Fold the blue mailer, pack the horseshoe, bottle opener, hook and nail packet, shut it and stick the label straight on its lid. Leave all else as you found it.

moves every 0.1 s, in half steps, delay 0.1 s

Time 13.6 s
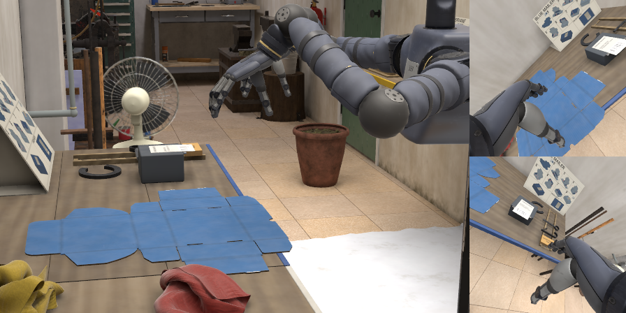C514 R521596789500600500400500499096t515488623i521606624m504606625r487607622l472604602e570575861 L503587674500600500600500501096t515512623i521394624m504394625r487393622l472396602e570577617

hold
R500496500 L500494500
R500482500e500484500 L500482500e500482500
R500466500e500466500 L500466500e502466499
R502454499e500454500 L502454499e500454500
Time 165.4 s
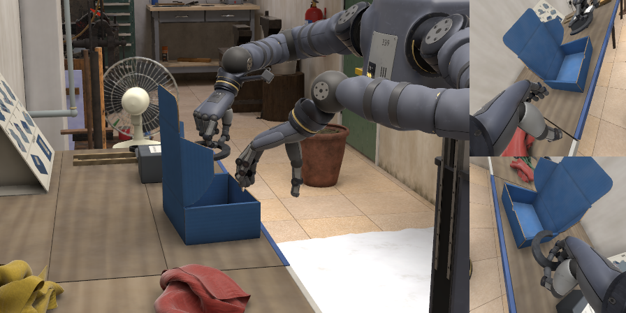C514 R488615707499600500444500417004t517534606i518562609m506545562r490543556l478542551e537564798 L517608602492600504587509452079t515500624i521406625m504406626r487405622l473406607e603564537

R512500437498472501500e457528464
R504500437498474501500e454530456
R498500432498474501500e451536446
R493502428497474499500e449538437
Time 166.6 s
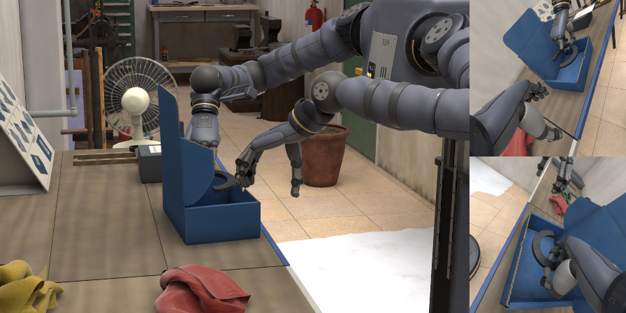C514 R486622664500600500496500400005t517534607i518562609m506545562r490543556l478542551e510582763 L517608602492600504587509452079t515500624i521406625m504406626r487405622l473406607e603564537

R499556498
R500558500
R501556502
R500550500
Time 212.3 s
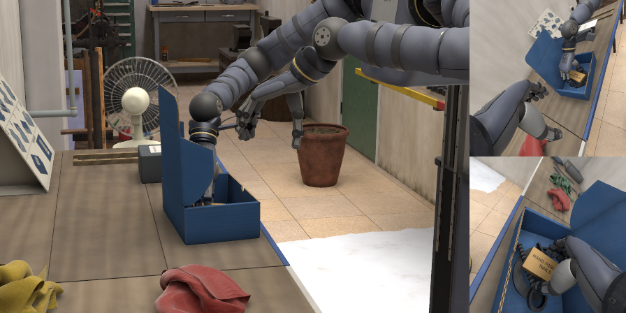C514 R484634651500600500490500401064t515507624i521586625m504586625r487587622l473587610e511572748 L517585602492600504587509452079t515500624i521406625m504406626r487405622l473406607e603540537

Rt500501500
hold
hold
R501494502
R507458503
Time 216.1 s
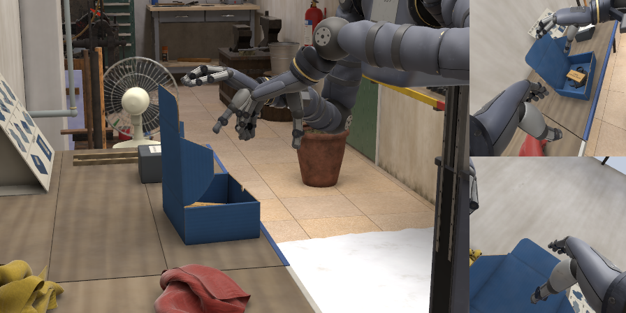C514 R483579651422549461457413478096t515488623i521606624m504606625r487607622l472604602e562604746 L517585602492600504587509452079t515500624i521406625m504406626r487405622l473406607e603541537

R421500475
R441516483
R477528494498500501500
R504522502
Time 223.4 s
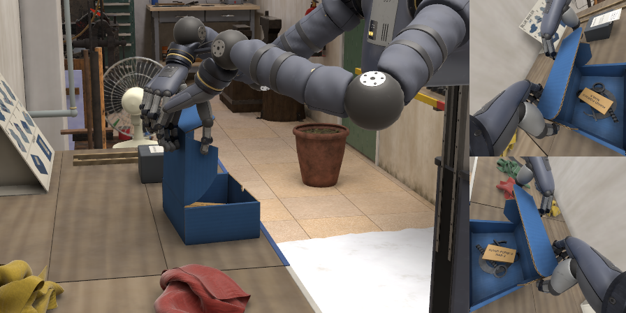C514 R465595670500600500452500412053t514513624i521580625m504580625r487581622l473582609e516576752 L477595627500600500587500451053t514487624i521420625m504420625r488419622l473418609e555561561

R541524511t502503500 L539524513i501501500
R538528511 L537526512t502497500
R534532511 L534532511
R530536509 L530536509
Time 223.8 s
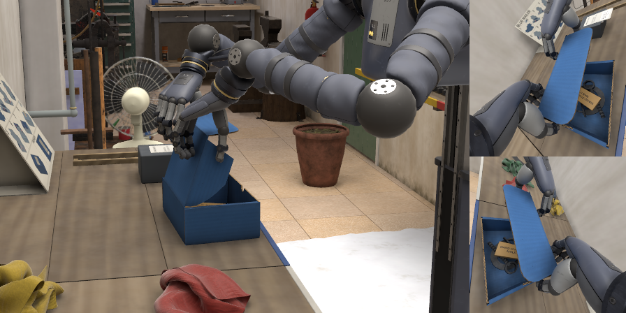C514 R473600672500600500451500413053t515513624i521581625m504580625r487581622l473582609e521579757 L485600629499600500587501451053t515487624i521419625m504420625r488419622l473418609e560564559

R527540509t501504501 L527540509i500502501
R523542506i500498500 L524542508
R518536505 L519538507
R514528503t501504500 L514528503t501496500i501503500
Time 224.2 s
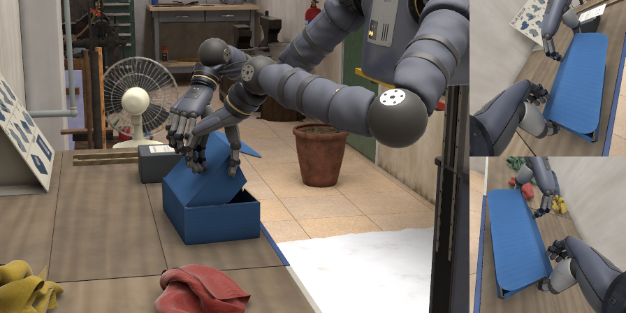C514 R478608674500600500451500413053t515513625i521581625m504580625r487581622l473582609e527582761 L491608631499600500587501451053t515487625i521419626m504420625r488419622l473418609e564568559

R507516500t501507499i500496500m500499500r500494500l500495500 L506518501
Rt501515497i500493499m500497499 Lt501495499i500504499
Rt502523495i500489498m500494499 L500504500
Rt502518497i500491499m500496500
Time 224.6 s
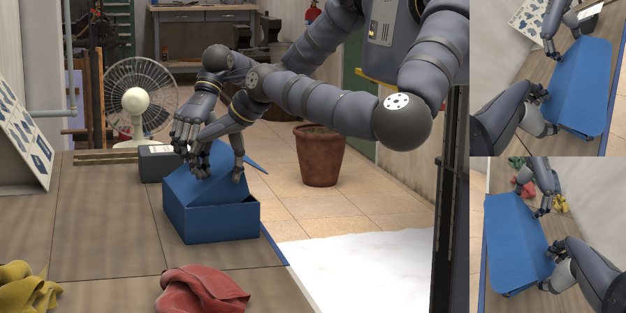C514 R480610674500600500452499412049t514515624i520580625m504578624r487576622l473578609e529584762 L492611631499600501587501451053t515488624i521419626m504420625r488419622l473418609e566569559

Rt502512498r500498500l500497500 Lt502494500
Rt501507500i501494500 Lt502494500
R499502498t501503500i501495500m500501500 L499500498i500505500
Rt501502500i501496500m500502500 L505480497t502494500
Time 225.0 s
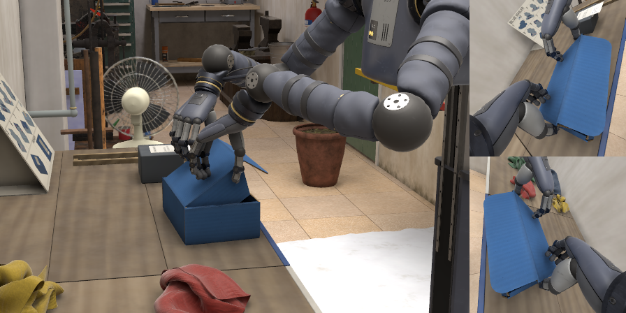C514 R480610674499600499451499413045t514517624i520580625m504575625r487574622l473575609e529584762 L492611631499600501587501451053t514487624i521419625m504420625r488419622l473418609e566569559

R499504498t501502500i500497500 L509456496500498500500t502494500
Rt501502500 L515440509502494506500i500501500
Rt501502500i500498500 L520442523504488509500t502497500i500498500
Ri500499500 L522460541504482514500i500497500
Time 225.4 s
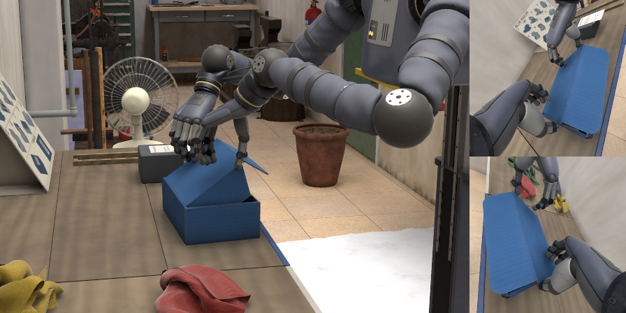C514 R480611674500600499452499413048t513514624i521579625m504577625r487573622l473575609e529584762 L495602632497600501589504454046t515483624i521423625m504420625r488419622l473418609e566567557

Rm500501500 L519480555505476518500t502500500
Rt502503500 L519492562507472522500t500503500e492544543
Rt502502500 L519494562508472523500t499504500e493550552
L519494562506474524500
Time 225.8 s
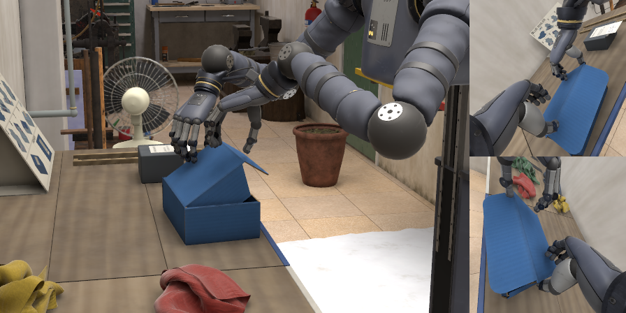C514 R480611674500600500452499412050t513514624i521579625m504578625r487573622l473575609e529584762 L499597644482598504594518471048t516483624i521421625m504420625r488419622l473418609e565574563

L518498560505474523500
L512512547505480518500
L503528529503486512500
R500502500 L492542510
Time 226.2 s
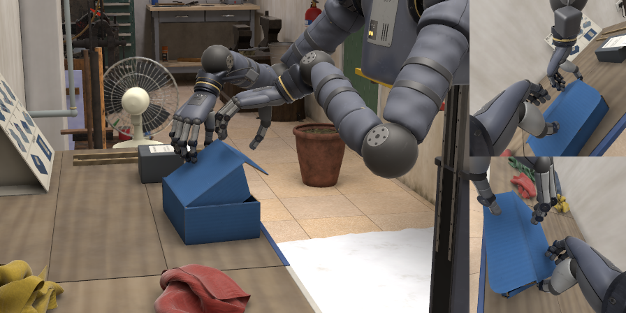C514 R480611674500600500452499412050t513513624i521579625m504578625r487573622l473575609e529584762 L501598655467594504594533488050t515486624i521421625m504420625r488419622l473418609e565585576

R500504500 L484548498501498502500
R501506502 L480546492e510500493
R501506504 L481542493e506498494
R501508504 L478538493t499500500
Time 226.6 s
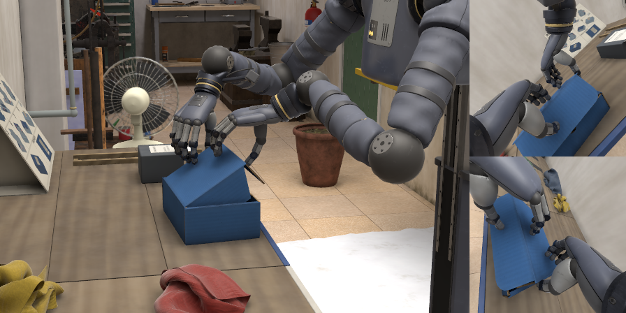C514 R480611674500600500452500412051t513513624i521580625m504578625r487573622l473575609e530584762 L498608655466594504593534490051t516486624i521421625m504420625r488419622l473418609e569588578

R502512503 L480538492
R502514503 L491534497
R502512506 L504530502499500498500
R500498507i500501500m500502500r500503500l500503500 L515518509499500491500t498498500
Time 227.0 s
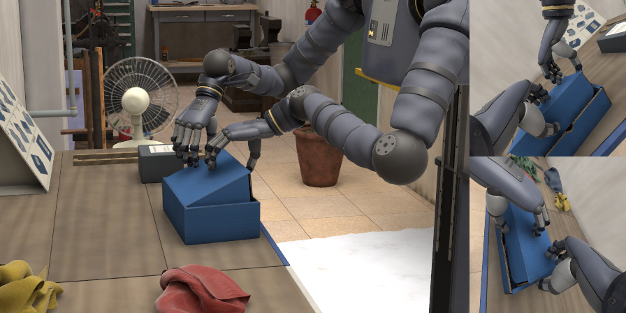C514 R480614675500600500452500412048t515515624i521578625m504578625r487573622l473575609e531584763 L496615655466594504594534490053t516488624i521420625m504420625r488419622l473418609e570589577

R498484508t500499500i500502500r500507500l500507500 L523508514498500487500t498497500
R497474509 L528506517498500487500t499493500i500504500m500502500r500506500l500506500
R498470511 L530508516500500488500t501493500i500505500m500503500
R496464512t500499500 L526516514t501501500i500502500m500502500r500499500l500499500e503504505
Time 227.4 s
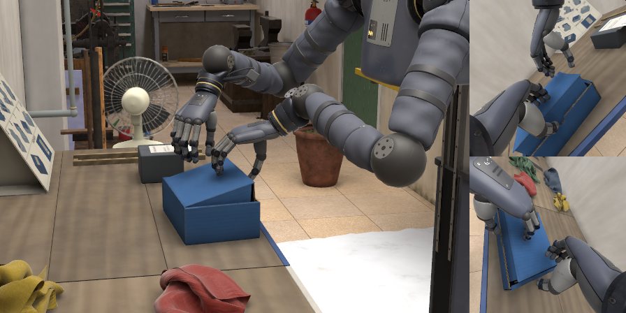C514 R480610677500600500452500412050t515515624i521580625m504580625r487580622l473581609e531583764 L501617657474596503596526490050t514484624i521419625m504419625r488422622l473421609e570590580

R496460512 L520524508i501501500
R497466509 L512530504
R499480506 L508530502
L506524501m501502500
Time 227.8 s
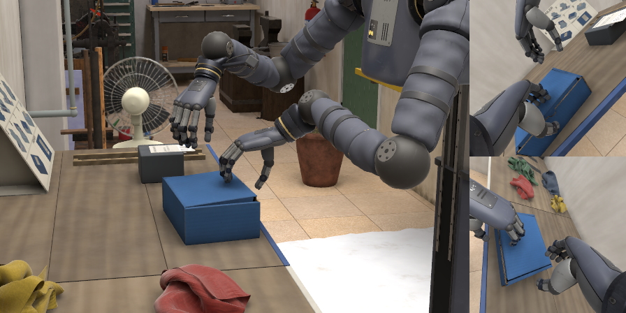C514 R479603680500600500452500412050t515514624i521580625m504580625r487580622l473582609e529580766 L504622659475597503596525490051t515486624i521421625m504419625r487420622l473418609e572591581

L502516499
L499510498i499499500
R500500500 Lm501503500
R498500501 L500506500
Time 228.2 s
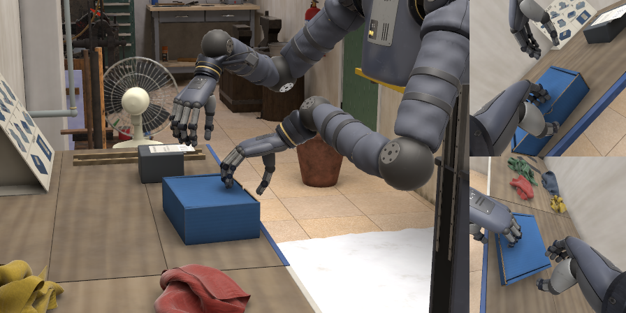C514 R480603680500600500452500412050t515514624i521580625m504580625r487580622l473582609e528580766 L505624659475597503596525490051t515486624i521420625m504419625r487420622l473418609e574592581

hold
Lm500503500
R500500500
R502500511498502504500t500505500i500495500m500496500r500495500l500495500 L502494499501502497500
R505502530494506509500 L501472497m500503501
R511502553488510515500t500505500i500495500m500496500r500495500l499495500 L495458489498508497500m500501501
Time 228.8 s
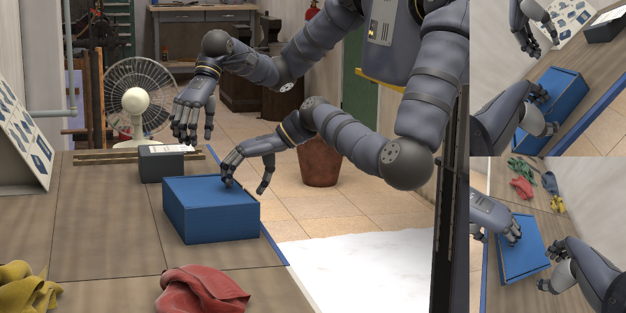C514 R479603681499600500451499413049t515515624i521579625m504579625r487579622l473581609e529579767 L505624659475597503596525490051t515486624i521420625m504421625r487420622l473418609e574592580

R515504574484514523500t500504500i500495500m500496500r500495500l499495500 L492462474496516493500m500499500
R517506584480518528500t500504500i500496500m500496500r500496500 L489474457495524489500m500498500
R516508587480518528500i500497500m500496500r500497500 L486482449495530489500e485440429
R515508586481516526500t500506499i500497500m500499500 L485488448495532489500
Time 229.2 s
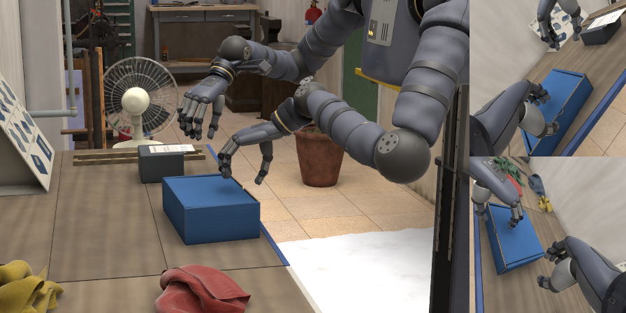C514 R482603695483598489444481419037t515521624i521572625m504573625r487573622l472574609e546576785 L503617653480598503596520479051t515486624i521420625m504421625r487420622l473418609e570586573

R515508581481516526500t502521495i500489498m500495499e595432572 L485490448497530488500
R514508577481516526500t500507499i500497500m500499500e588436555 L486490449497530488500
R516508576483516525500t500495501i500503501e596464530 L487490451495530489500
R516510576483516525500i500506501m500501501 L488492453495530489500
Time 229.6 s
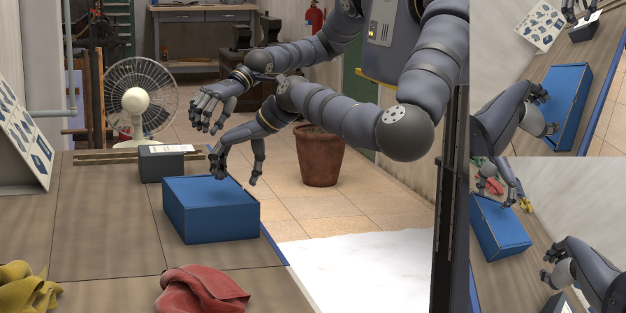C514 R484604712462590479441459430017t516535622i521564624m504569624r487571622l472573609e567562800 L500615642489599503589511457051t515486624i521420625m504420626r487420622l473418609e568573560

R517510580481516526500 L489492450495530489500
R515512586481518526500 L487490447495530489500
R515512588481518526500 L484490446495532489500
R514514587480518528500 L485490448496532486500
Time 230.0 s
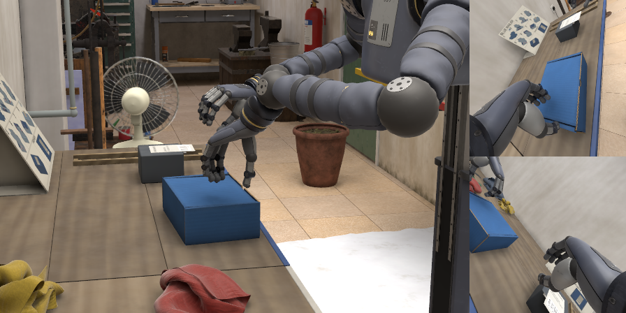C514 R487605728443578473444439444032t515524624i521570625m504570625r487571622l472573609e590562799 L498613631497600500578502437051t515486624i521420625m504420626r487420622l473418609e567561553

R513514582480520528500 L485490448496532486500
R512518576480520525500 L487490447494532487500
R504526564481520522500 L488492448495532489500
R496538548480522518500 L487490451495532489500
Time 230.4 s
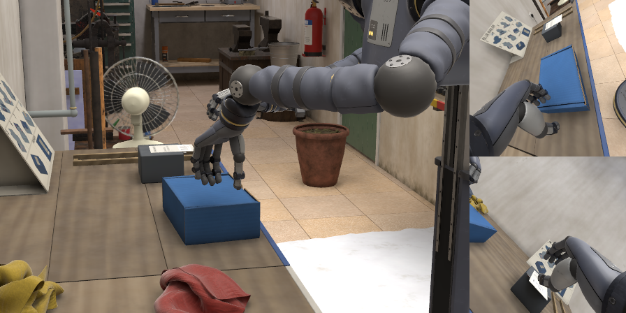C514 R490607746425560472451422461032t515523624i521570625m504570625r487571622l472573609e605566792 L495611620506600496561493421051t515486624i521420625m504420626r487420622l473418609e565553550

R484556527479528511500 L488492460496526491500
R475566509480530506500 L490494471497520492500
R475562498483524504500 L497498485
R481548493488518500500
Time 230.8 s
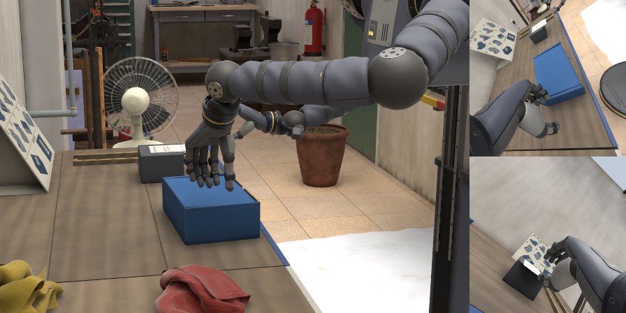C514 R486618753415549480454413483032t515523624i521570625m504570625r487571622l472573609e608581778 L492609611512599491544487411051t515486624i521420625m504420626r487420622l473418609e562551551

R490526495494510499500
hold
hold
R498500501
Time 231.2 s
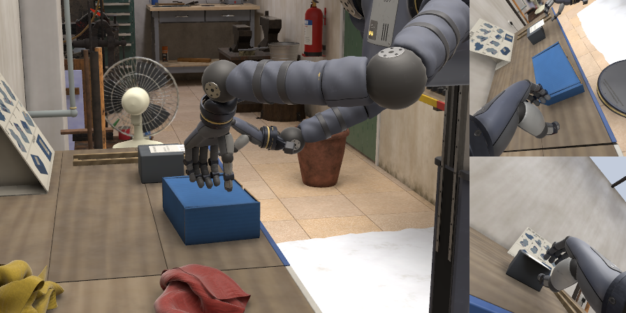C514 R484624752413547484453412492032t515523624i521570625m504570625r487571622l472573609e606588770 L493609610512599491543486411051t515486624i521420625m504420626r487420622l473418609e561551551

R490500499
R481500496
R470500494
R461498492
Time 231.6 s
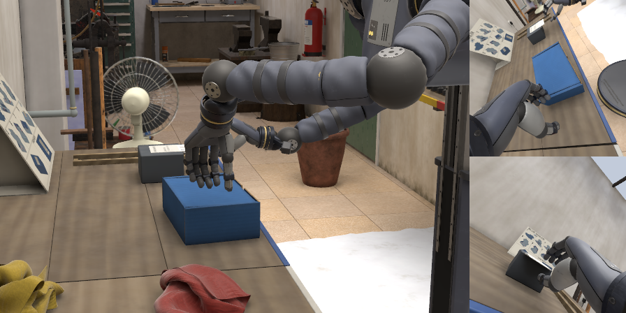C514 R482624752413547484453412491032t515523624i521570625m504570625r487571622l472573609e604589770 L493609610512599491543486411051t515486624i521420625m504420626r487420622l473418609e561551551

R458498491
R460500493
R467500493
R475498495
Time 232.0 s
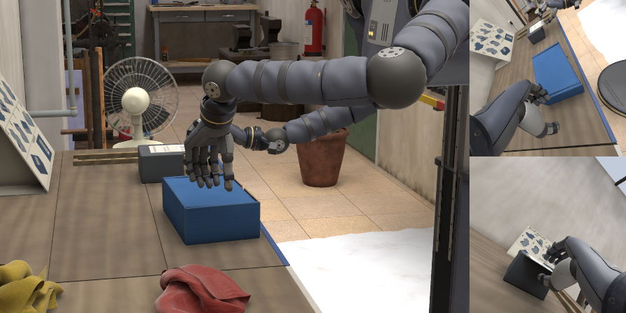C514 R473624751414548484453412491032t515523624i521570625m504570625r487571622l472573609e597592770 L492609611512599491543486411051t515486624i521420625m504420626r487420622l473418609e561551551

R486500497
hold
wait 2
Rt500506500i500496500m500495500r500495500l500494500
hold
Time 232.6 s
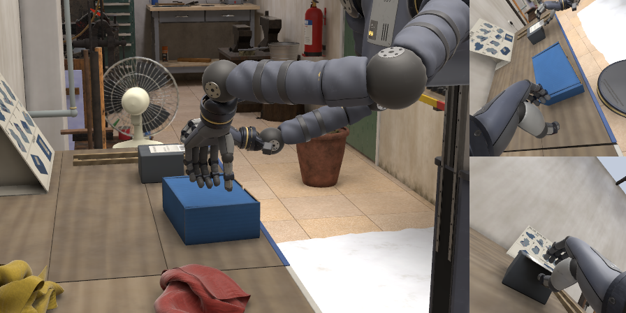C514 R469624750413548484453412491032t515523624i521570625m504570625r487571622l472573609e594593769 L493609610512599491543486411051t515486624i521420625m504420626r487420622l473418609e561551551

Ri500495500m500495500r500495500
Rt500504500i500495500m500495500r500495500l500495500
Rt500504500i500495500m500495500r500495500l500495500
Ri500495500m500495500r500495500l500495500
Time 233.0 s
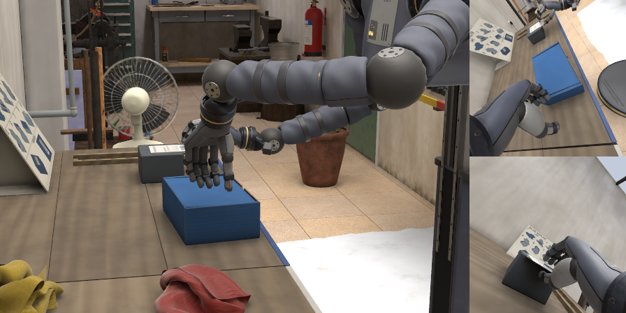C514 R469624750413548484453412491020t515529624i521565625m504564625r487565622l472567609e594593769 L492609610512599491543486411051t515486624i521420625m504420626r487420622l473418609e561551551

Rt500504500i500495500m500495500r500495500l500495500
Rt500504500i500495500m500495500r500495500l500495500
Rt499504500i500495500m500495500r500495500l500495500
Rt499504500i500495500m500495500r500495500l500495500
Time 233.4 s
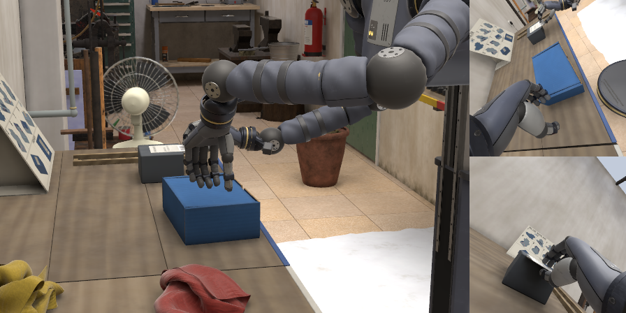C514 R469624750413548484453412491009t516534624i521559625m504558625r487559622l472560609e594593769 L492609610512599491543486411051t515486624i521420625m504420626r487420622l473418609e561551551

Rt500505500i500495500m500495500r500495500l500495500
Rt500505500i500495500m500495500r500495500l500496500
Rt500501499i500499499m500499499r500494500l500495500
Rt501505498i500497499m500498499
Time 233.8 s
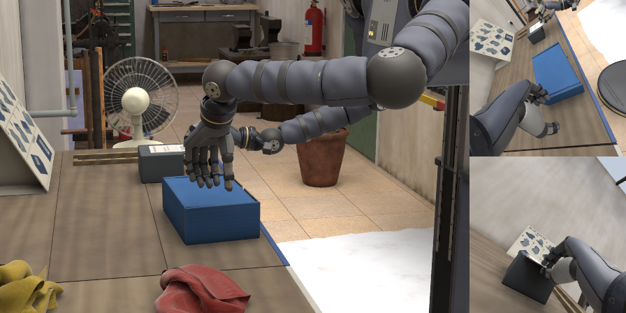C514 R470624750413547484453412491001t515538625i521554626m504554626r487553622l472554609e594593769 L493609610512599491543486411051t515486624i521420625m504420626r487420622l473418609e561551551

Rt501510496i500496498m500497498
Rt501512496i500495498m500497498r501497499
hold
Ri499495498m500496498l500499500e496494512
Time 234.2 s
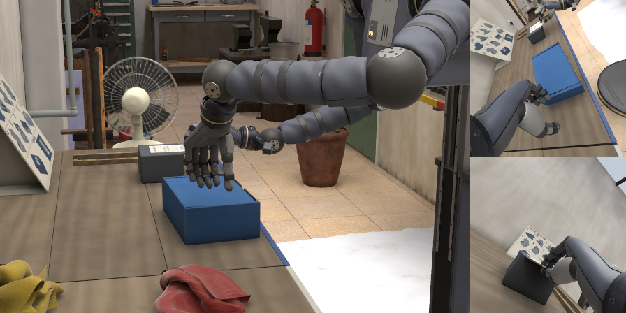C514 R469624750413547484454412491000t515539624i521553625m504553625r487551622l472551609e594593769 L493609610512599491543486411051t515486624i521420625m504420626r487420622l473418609e561551551

Re490484528
Rr500496498e484478537
Re481474541
Re477472541
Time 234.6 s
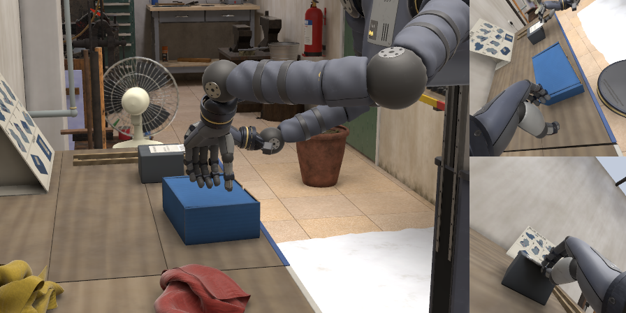C514 R469624750413547484454412491000t515539624i520553625m504553625r487551622l472550609e592591774 L493609610512599491543486411051t515486624i521420625m504420626r487420622l473418609e561551551

Re474470544
Re468470542
Re465468542
Re461464540
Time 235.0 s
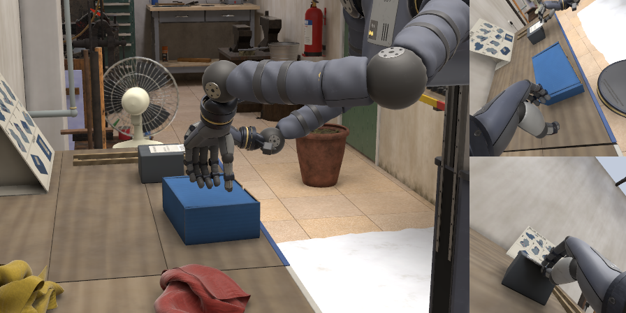C514 R469624750413547484454412491000t515539624i520553625m504553625r487550622l472550609e587584783 L493609610512599491543486411051t515486624i521420625m504420626r487420622l473418609e561551551

Re456464538
Re452462536
Re449462531
R501498502e456466524
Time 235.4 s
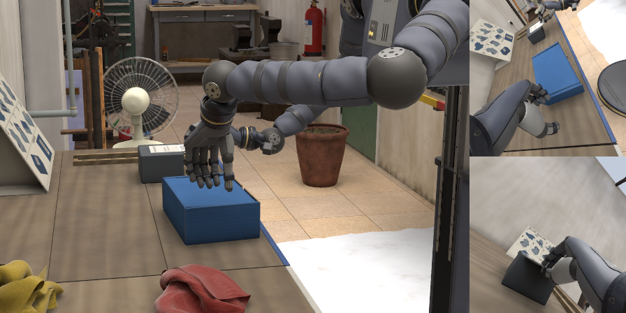C514 R469624750413547484454412491000t515539624i520553625m504553625r487550622l472550609e578577791 L493609610512599491543486411051t515486624i521420625m504420626r487420622l473418609e561551551

R503490501e478474517
R506480501e495480515 L500500500
R508468502m501497499r502495498e502476518
R511456502i500495498r501497499e504466521
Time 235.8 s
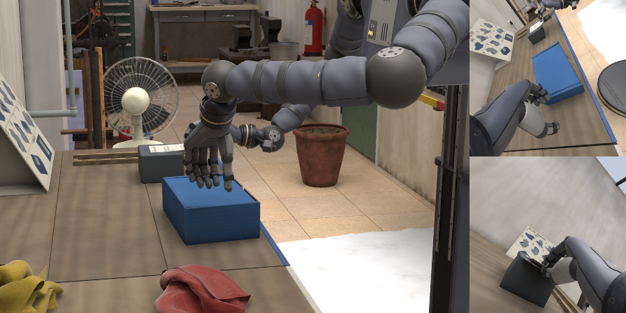C514 R469623750413547484453412491000t515540624i520552625m504552625r487550622l472550609e573571795 L492609610513599491543486411051t515486624i521420625m504420626r487420622l473418609e561551551

R512442504t500508497r500499500e503454527
R516436502e503446529
R521434496e500440529
R525438484e498448523
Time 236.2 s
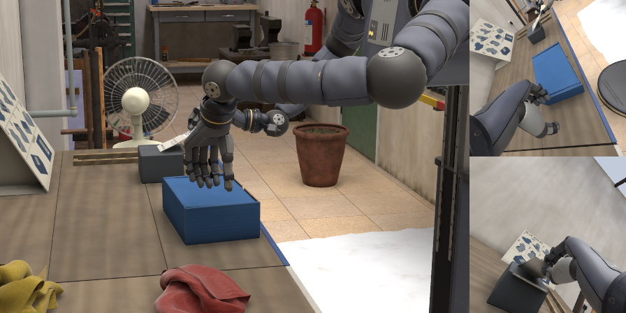C514 R473611751414548484453412491000t515541623i520552625m504552625r488547621l472550609e574561801 L492609610512599491543486411051t515486624i521420625m504420626r487420622l473418609e561551551

R526452459e502476511
R524470434499498503500
R524486413
R522496399500496500500
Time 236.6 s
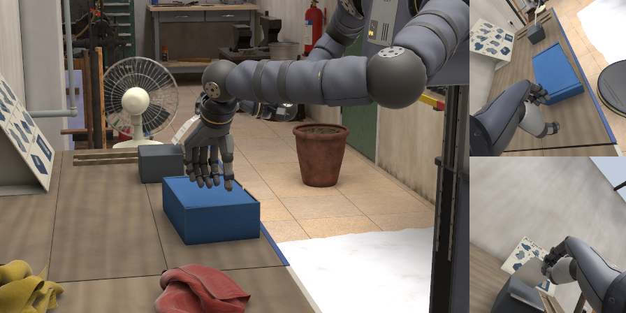C514 R478601742414547484453412491000t515541623i520552625m504552625r487547621l472550609e575556803 L492609610512599491543486411051t515486624i521420625m504420626r487420622l473418609e561551551

R523498392
R523498392500496500500
R523500392500494500500
R524500394
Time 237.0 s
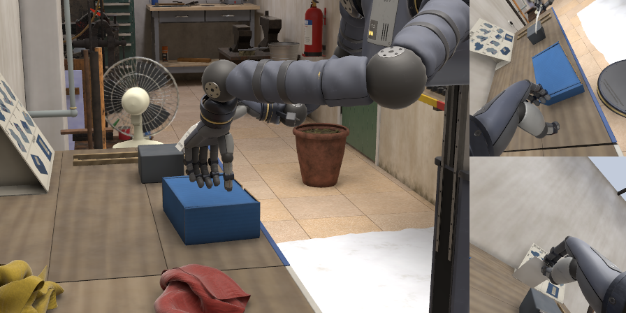C514 R482600720414547482454412490000t515541623i520552625m504552625r487547621l472550609e580574793 L492609610512599491543486411051t515486624i521420625m504420626r487420622l473418609e561551551

R524500394500496500500e506570432
R524500394498496501500
R522500395498496501500
R524500394500494500500
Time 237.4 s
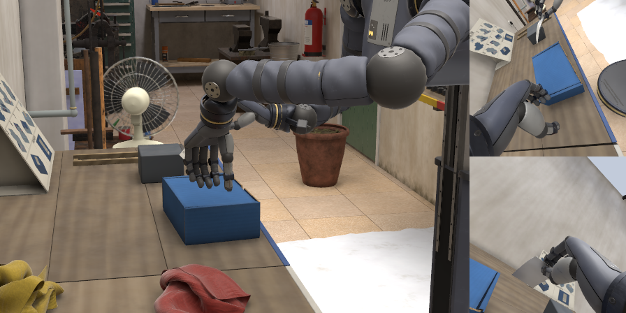C514 R487600697414547480454412489000t515541623i520552625m504552625r487547621l472550609e581589778 L492609610512599491543486411051t515486624i521420625m504420626r487420622l473418609e561551551

R524500394
R522500395500496500500
R522498395500496500500e495538412
R518502400
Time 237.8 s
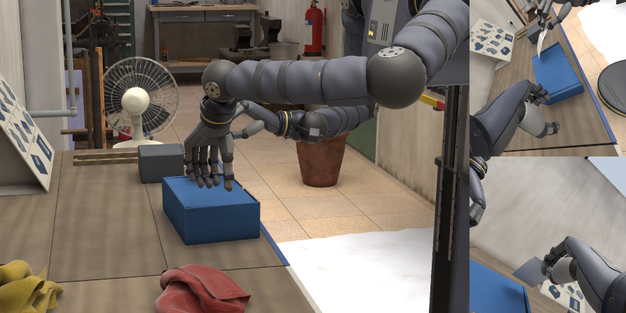C514 R492600674415547478455412488000t515541623i520552625m504552625r487547621l472550609e582600759 L492609610512599491543486411051t515486624i521420625m504420626r487420622l473418609e561551551

R505508416499496498500
R490514437
R477518465
R475516488
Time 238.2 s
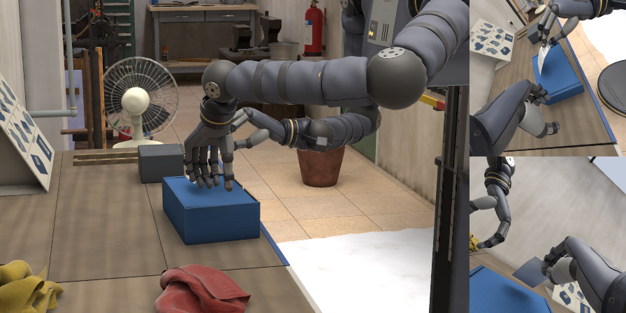C514 R493601655415547476455412487000t515541623i520552625m504552625r487547621l472550609e580606743 L492609610512599491543486411051t515486624i521420625m504420626r487420622l473418609e561551551

R484508498t500507498m500496498
hold
R501500502
hold
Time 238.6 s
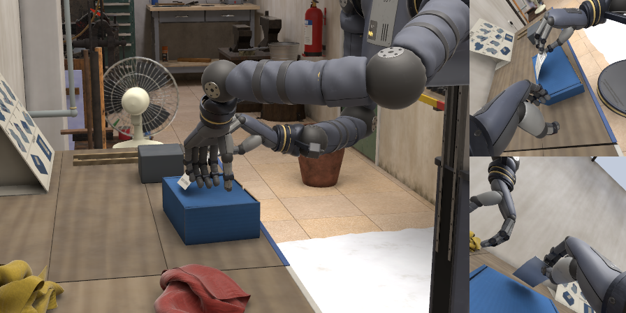C514 R489603654415547476454412487000t515541624i520552625m504552625r487547621l472550609e577606741 L492609610512599491543486411051t515486624i521420625m504420626r487420622l473418609e561551551

R501502502503500501500
R503506501509500503500
R504512499512500504500
R506518501
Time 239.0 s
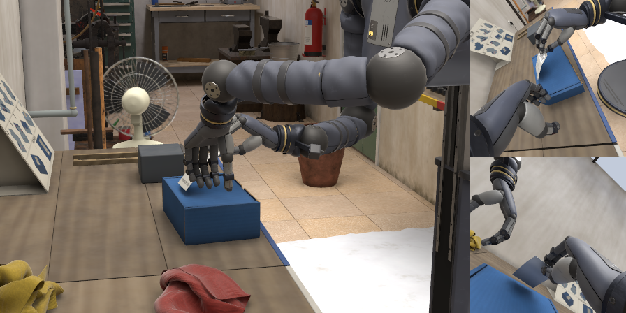C514 R489604654415547477455412484000t515541624i520552625m504552625r487547621l472550609e577606741 L492609610512599491543486411051t515486624i521420625m504420626r487420622l473418609e561551551

R507522503503500501500
R509526503
R515528505 L497502509
R518528505 L491504530e478500514
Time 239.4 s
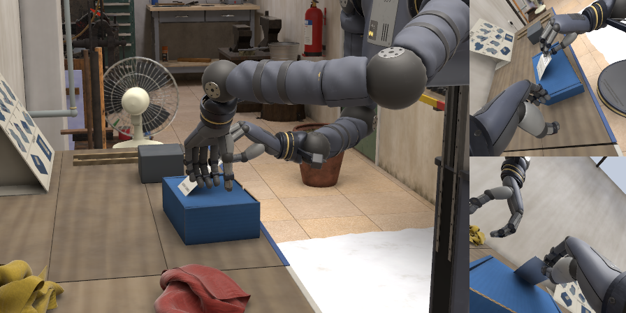C514 R491608654414547479456412481000t515541624i520552625m504552625r487547621l472550609e578606742 L492609610512599491543486411051t515486624i521420625m504420626r487420622l473418609e561551551

R516526506 L482506557e464504526
R513526506 L474508581e448510541
R510526505 L471512598e441514553
R509522503 L470510603
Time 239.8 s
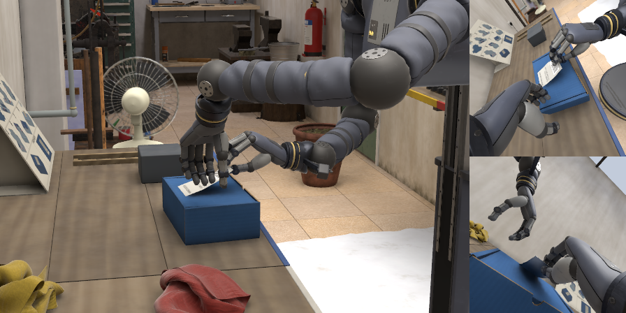C514 R494614655414547479456412481000t515541624i520552625m504552625r487547621l472550609e579605744 L489610621513599491543486411051t515486624i521420625m504420626r487420622l473418609e554552557

R507516503 L471514595
L479520574
R502502499 L489528548
L495534522
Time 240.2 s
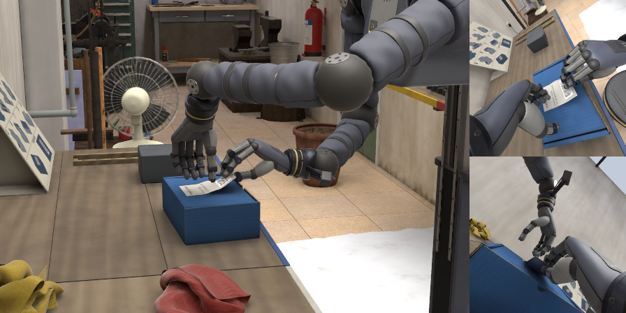C514 R496618656414547479456412481000t515541624i520552625m504552625r487547621l472550609e579605745 L483613641513599491543486411051t515486624i521420625m504420626r487420622l473418609e543555569

L499534506
L500528500
L500520500
L502512499
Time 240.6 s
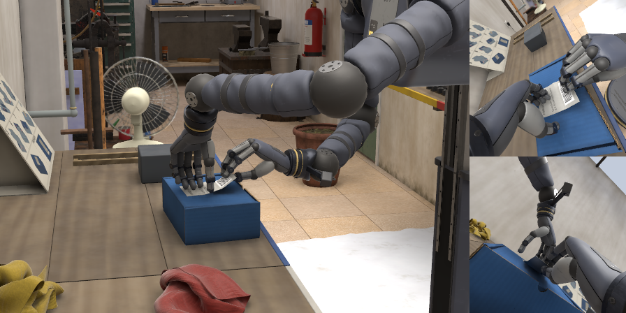C514 R496618655414547479456412481000t515541624i520552625m504552625r487547621l472550609e579605744 L483620644512599491543487411051t515486624i521420625m504421625r487420622l473418609e542559573

Li501499500m499498500
hold
Lm499497501
Rt500504499i500497499m500498499
